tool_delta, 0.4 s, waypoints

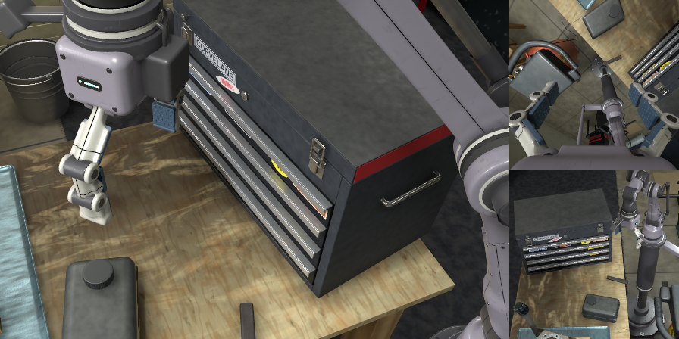R -79 357 330, 0 100 0, 36 0 93, 106. Camera 821, 5 73 68, 100 -7 0

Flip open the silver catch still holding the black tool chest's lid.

R494517502500501493474
